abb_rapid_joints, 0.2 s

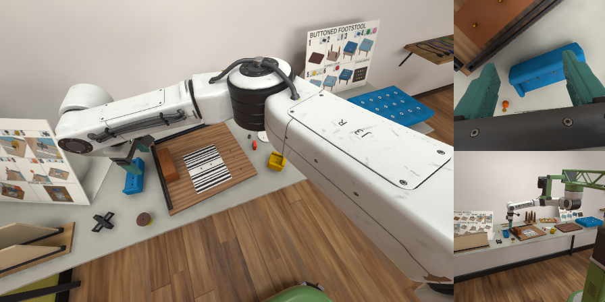R joints -1 81 -98 79 82 -81 13, 842 353 110, 0 0 -100, -94 35 0, 74. Torso joints 412. Base. Head -20 57. Camera 508 171 559, 51 -18 -84, -34 -94 0
MoveAbsJ [-1.3,81.1,-97.5,79.5,82.3,-81.0,12.5], vmax, fine, tool0;
g_MoveTo 73.5;
Set_torso [412.0];
Set_base [0.0,0.0,0.0];
Set_head [-20.0,57.4];

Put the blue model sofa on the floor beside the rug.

MoveAbsJ [-3.6,79.5,-96.0,76.4,80.9,-81.7,29.2], vmax, fine, tool0;
